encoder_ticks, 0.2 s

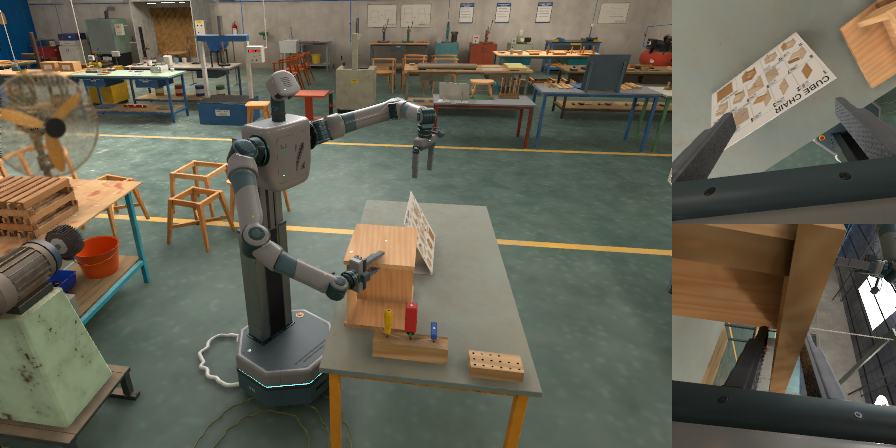R joints 55 36 -76 60 -11 66 -23, 683 -107 307, 4 100 1, 0 -1 100, 40. L joints 111 65 -102 105 -79 95 40, 554 424 488, 0 0 -100, 0 -100 0, 128. Torso joints 888. Base. Camera 1539 -1425 1220, -57 70 -44, 78 63 -1
2670,2457,1182,2727,1925,2796,1784,40,3313,2783,893,3242,1144,3128,2504,128,888,0,0,2048

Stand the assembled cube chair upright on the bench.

2669,2443,1182,2740,1920,2769,1788,40,3313,2784,893,3243,1144,3128,2504,128,888,0,0,2048
